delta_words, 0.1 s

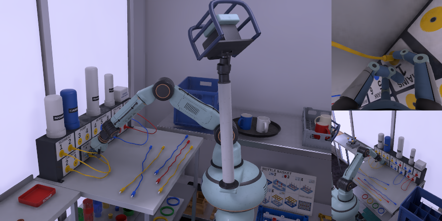R -398 851 1674, -52 79 33, -77 -60 21, 36, tips 0 28 103, 22 11 142, -24 8 143. Base. Camera 889, 1 33 94, 100 -2 0

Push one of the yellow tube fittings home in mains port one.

R right 12 down 4 near 4 tipaway 2 tipleft 4 close 1t500500500i500499503m501502503 B500500500
